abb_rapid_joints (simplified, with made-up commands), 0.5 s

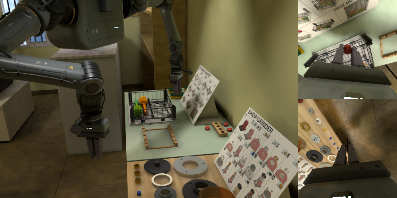R joints 39 72 -74 131 -73 -32 32, 251 -312 251, 0 0 -100, -94 -34 0, 12. L joints 21 98 -96 99 -15 -2 -88, 104 612 164, 0 1 -100, 4 -100 -1, 26. Torso joints 616. Base. Camera 853 -933 742, -50 80 -34, 86 51 -4
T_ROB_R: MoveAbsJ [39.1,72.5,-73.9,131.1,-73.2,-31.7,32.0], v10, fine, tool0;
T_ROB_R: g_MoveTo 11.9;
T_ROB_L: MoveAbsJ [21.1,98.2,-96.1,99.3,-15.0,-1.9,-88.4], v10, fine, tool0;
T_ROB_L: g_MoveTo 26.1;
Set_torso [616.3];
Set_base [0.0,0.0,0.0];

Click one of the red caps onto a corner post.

T_ROB_R: MoveAbsJ [39.3,72.5,-73.8,131.4,-73.6,-31.6,32.4], v10, fine, tool0;
T_ROB_L: MoveAbsJ [15.2,101.2,-111.8,99.5,6.1,1.4,-109.0], v300, fine, tool0;
T_ROB_L: g_MoveTo 0.0;
Set_torso [614.7];
